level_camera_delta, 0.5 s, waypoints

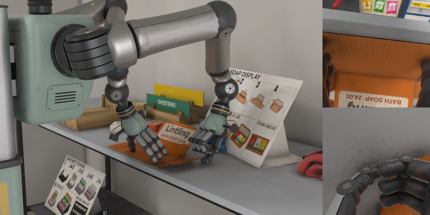R 138 435 1391, -30 92 -25, -73 -40 -56, 0, tips 0 5 143, 23 11 108, 0 11 108, -23 11 108. L -53 432 1467, 37 90 22, -62 6 78, 126, tips 0 77 145, 23 -76 146, 0 -74 147, -23 -74 147. Base. Camera 453, 0 19 98, 100 0 0

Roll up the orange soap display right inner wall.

R479502483501500501500t500496502i500500500m500500500r500500500 L497517503499495500492t500493503i500530507 B500500500
